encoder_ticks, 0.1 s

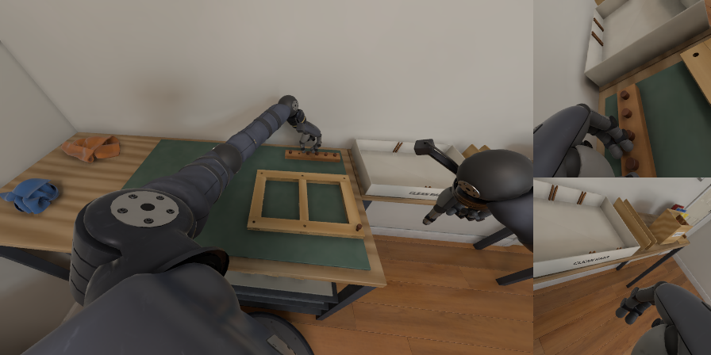R joints 77 22 -71 102 42 -107 85, 569 -65 170, 0 0 -100, 94 -34 0, 57, tips 15 10 124, 24 82 125, 7 83 125, -10 41 66, -22 39 59. L joints 55 36 -28 51 67 -71 -41, 687 376 50, -1 0 -100, -82 57 1, 23, tips 15 -28 125, 24 -65 125, 6 -66 126, -10 -41 66, -21 -39 60. Torso joints 650. Base. Camera 107 56 561, 49 48 -73, 70 -71 0
2920,2294,1240,3203,2524,834,3017,57,15,10,124,24,82,125,7,83,125,-10,41,66,-22,39,59,2679,2457,1733,2632,2811,1239,1578,23,15,-28,125,24,-65,125,6,-66,126,-10,-41,66,-21,-39,60,650,0,0,2048

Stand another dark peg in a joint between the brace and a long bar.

2920,2294,1240,3203,2524,835,3017,57,15,10,124,24,83,125,6,82,125,-10,41,66,-21,39,58,2673,2454,1733,2629,2808,1248,1574,23,14,-27,125,24,-66,125,6,-66,125,-10,-41,66,-22,-39,59,650,0,0,2048
